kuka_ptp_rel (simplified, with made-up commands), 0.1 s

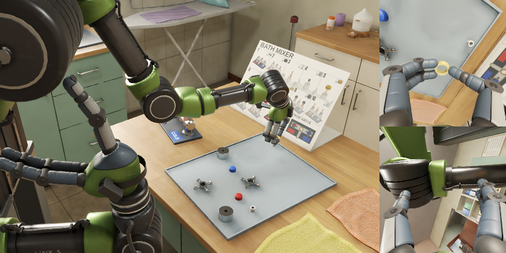R joints 2 -44 135 0 95 0, 76 -220 1404, -72 3 69, -69 2 -72, 126, tips 0 -75 146, 12 74 147, -12 74 147. L joints 12 19 74 -24 -61 -140, 627 373 946, 1 0 -100, 70 71 1, 18, tips 0 18 129, 12 -17 131, -12 -17 130. Torso joints 783. Base. Camera 220 -660 1666, 10 84 -53, 99 -11 0

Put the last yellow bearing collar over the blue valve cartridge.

R: PTP_REL {A1 -0.01, A2 0.05, A3 -0.02, A4 0.00, A5 -0.04, A6 -0.01}
L: PTP_REL {A1 1.91, A2 -1.87, A3 3.86, A4 0.59, A5 -1.80, A6 -1.31}
L: GRIP(3.3)
